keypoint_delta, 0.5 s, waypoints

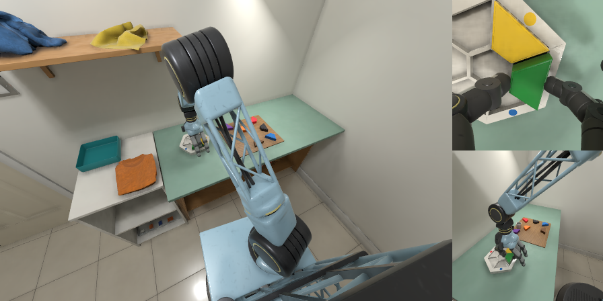R -187 686 663, 2 100 -4, 54 -4 -84, 38, tips 0 -32 176, 30 94 176, 0 29 178, -30 94 176. Camera 742, 0 75 66, 100 0 0

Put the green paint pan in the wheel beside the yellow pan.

R500510500508499488492500512t500511497i500500500m500483495r500500500
